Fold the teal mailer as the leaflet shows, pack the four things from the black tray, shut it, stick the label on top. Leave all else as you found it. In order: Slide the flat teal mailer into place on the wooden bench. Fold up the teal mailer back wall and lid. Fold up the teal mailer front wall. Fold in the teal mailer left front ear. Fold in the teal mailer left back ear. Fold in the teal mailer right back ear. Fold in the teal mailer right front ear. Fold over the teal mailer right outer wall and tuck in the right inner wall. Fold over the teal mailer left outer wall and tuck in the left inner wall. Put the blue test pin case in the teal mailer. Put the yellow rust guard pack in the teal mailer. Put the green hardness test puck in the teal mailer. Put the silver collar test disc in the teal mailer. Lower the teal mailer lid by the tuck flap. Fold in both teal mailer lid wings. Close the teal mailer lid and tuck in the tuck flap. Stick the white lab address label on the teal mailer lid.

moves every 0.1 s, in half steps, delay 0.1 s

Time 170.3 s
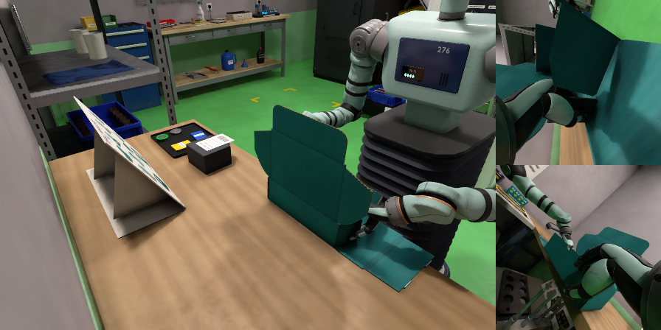C531 R554628454503574433503433426039t512513604i517565605m503565605e601622552 L556635387447583482560521423000t510467603i518459604m501455605e663607386

hold
hold
hold
R500498498 L502510498496508500500
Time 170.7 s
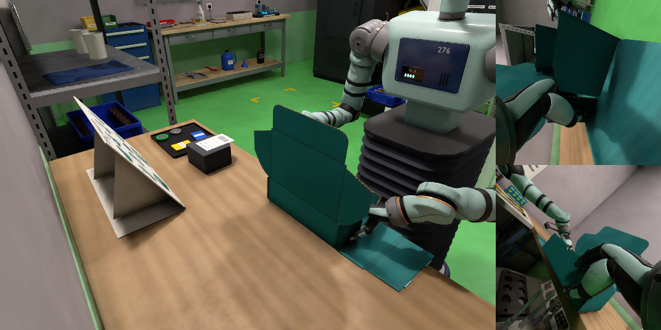C531 R554628453503574433503433426039t512513604i517565605m503565605e599622551 L556635387447583482560521423000t511466602i518458605m502455605e663607386

Rm501501500 L502510498492514505500
R500498498 L502510498493512507500
R498498498 L502510498493506509500
L502512500491502511500
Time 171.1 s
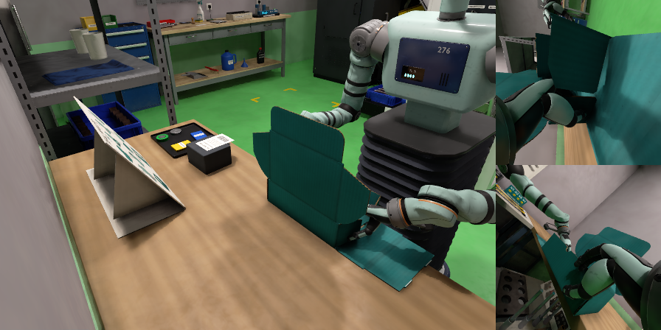C531 R553628453503574433503433426039t512513604i517565605m504565605e599622550 L556635387442579482553520418000t511466602i518458605m502455605e663607386

Rm499501500 L502512500491500511500
L502510500495500507500t511477488i498518490m502511494
hold
Rm499501501
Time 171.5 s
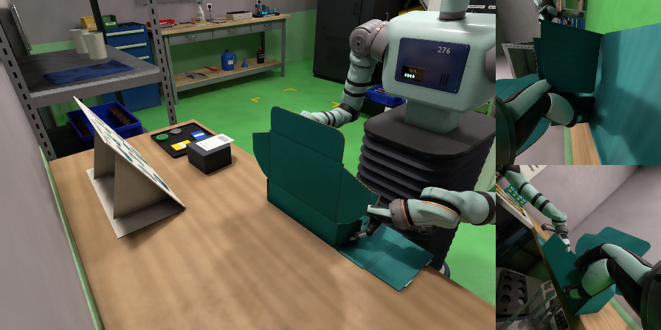C531 R553628453503574433503433426040t512513604i517565605m504566605e598622550 L556635387437574478551519416000t511466602i518458605m504455606e665609388

Lm499512493
hold
hold
Rm500499500 L502512500498494500500
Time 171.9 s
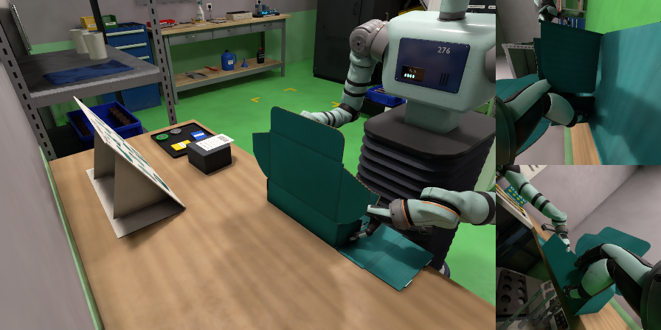C531 R553628453503574433503433426040t512513604i517565605m503566606e598622550 L556635387437574478551519416000t512466602i518458605m504455605e665609388

L502512502494490503500
L502512502494488505500t504477489i498517491m500511495
R502498500 L502512502494488505500
R505496506m500500499 L502512502492488505500
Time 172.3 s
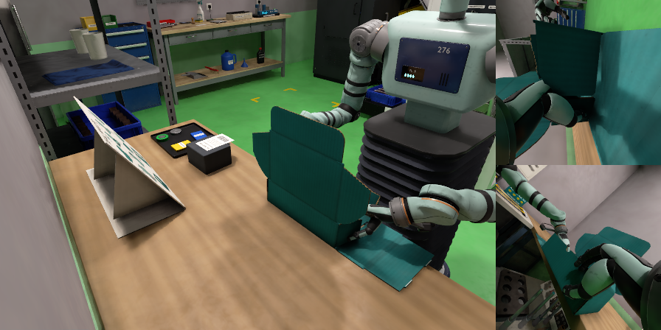C531 R553628453503574433503433426039t512513604i517565605m503566606e598622550 L556635387437572472557519420000t510466602i518458605m504455606e667610390

R505496514 L500512502493488507500
R506496518 L500512504
R508496517 L500512504494496505500
hold
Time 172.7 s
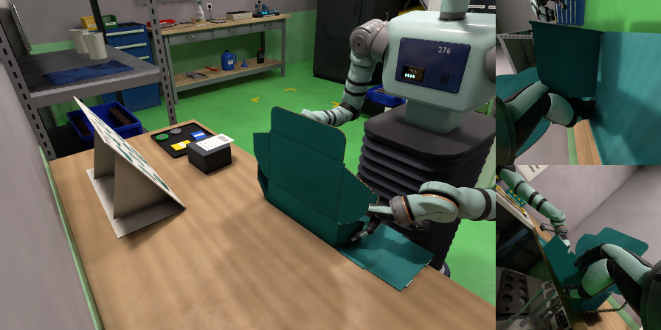C531 R554627456503574433503433426039t512513604i517565605m503566605e600621553 L556635387438571468561518423000t510467603i518460604m505455606e668612392

hold
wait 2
R498498502
hold
R498498502
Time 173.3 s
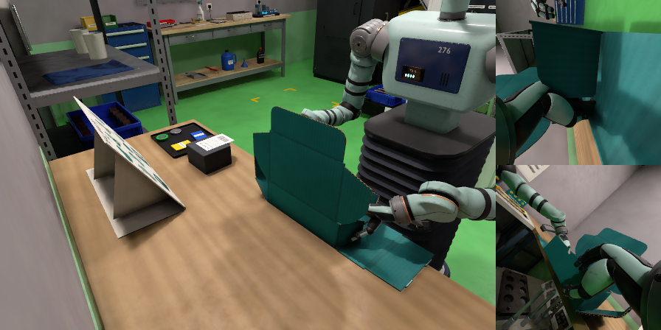C531 R555627456503574433503433426039t512513604i517565605m503566605e600621554 L556635387438571468561518423000t510467603i518460604m505455606e668612393

hold
hold
R466492547500488500500e461488534 L500512504493496507500
R432484589498478500500e421470562 L500510504
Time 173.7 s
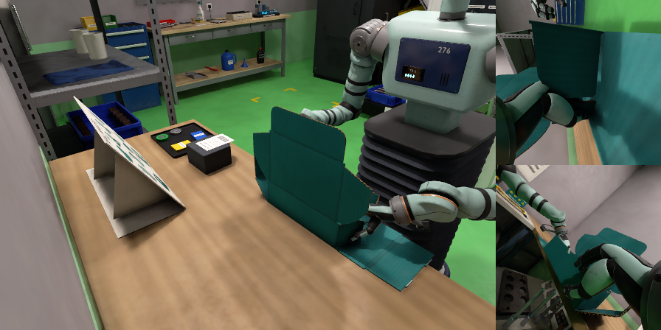C531 R554627458504574433504433426039t512513604i517565605m503566605e600621554 L556635387438571468561518423000t510467603i518460604m505455606e668612393

R412480587496474498500e400464549
R399478564496472498500e387462521 L497508506
R390474522496474500500 L498508504493496507500
R384472485498476500500
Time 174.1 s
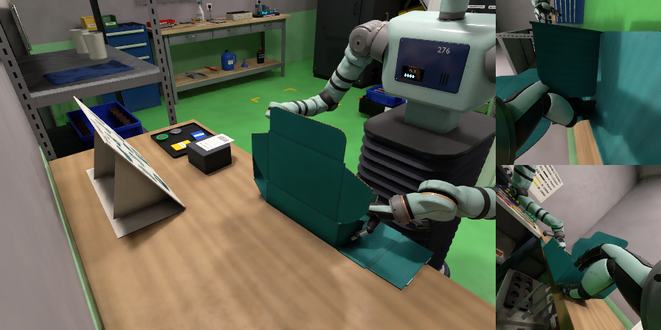C531 R534623474517572433518431430039t512513604i517565605m503566605e579614563 L556634387438571467561517423000t510467603i518460604m505456606e668613393

R393476452500478500500 L500508500
R405480432500480500500
R429486430502486500500
R454490440502490502500
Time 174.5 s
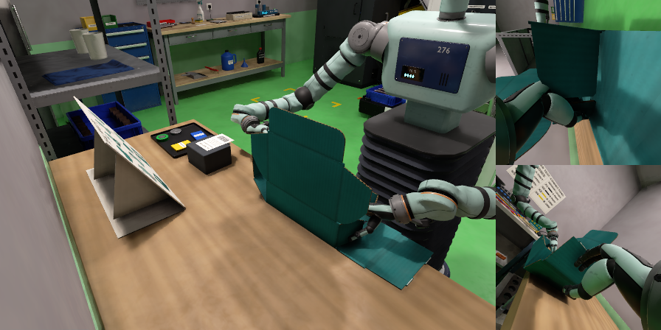C531 R512619463529571436529430435039t512513604i517565605m503566605e552605547 L556634387438570466562517423000t510467603i518460604m505455606e668613394

R479494464
hold
hold
hold
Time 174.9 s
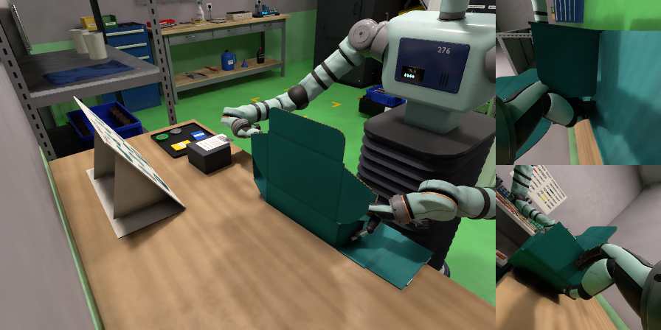C531 R507618456531572437532430436039t512513604i517565605m503566605e544600536 L556634387438570466562518423000t510467603i518460604m505455606e668613394

R515488470500492500500
R533480443502484500500
R541484440502486502500
R541492448504490504500
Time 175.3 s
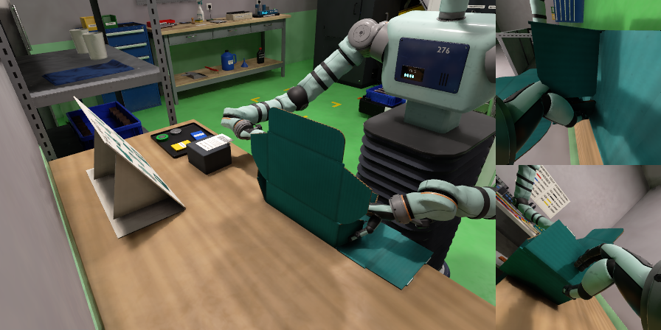C531 R512616449535572441537431438039t512513604i517565605m503566605e543599532 L556634387438570466562518423000t510467603i518460604m505455606e668613394

R538498456504492504500
R535504463504494504500i501501501
R527512469509494505500
R518512476511494507500
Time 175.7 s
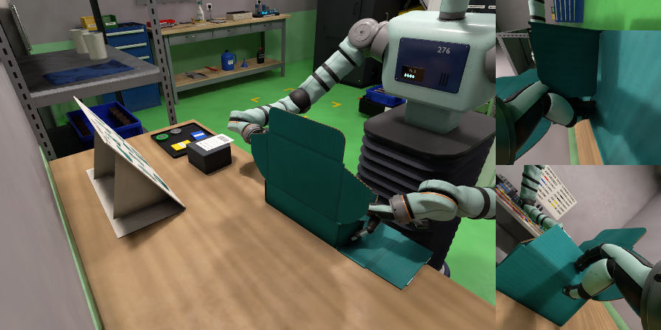C531 R520617439536576446542435437040t512513604i518565605m503566605e544600526 L556634387438570466562518423000t510467603i518460604m505455606e668613394

R509508487
R504502496502498502500
hold
hold
